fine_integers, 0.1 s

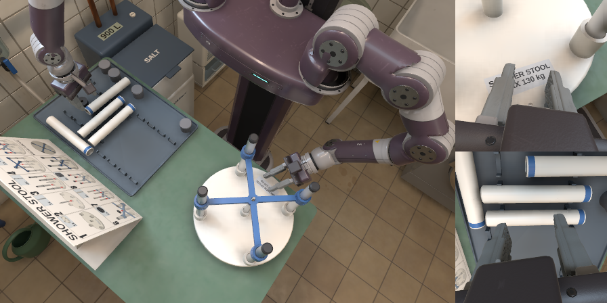R 402 -359 151, -7 3 -100, -98 -21 7, 50. L 216 236 46, 70 -47 -53, -55 -83 0, 36. Base. Camera 617 243 968, -39 -18 -90, -60 79 10
40228,-35873,15079,24235,-19555,-1138,4982,21598,23626,4617,24233,-7293,13357,3642,0,0,0

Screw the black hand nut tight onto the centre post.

39428,-40560,12109,25039,-18558,-639,4982,21641,23678,4188,24337,-7305,13193,3642,-2,-2,1
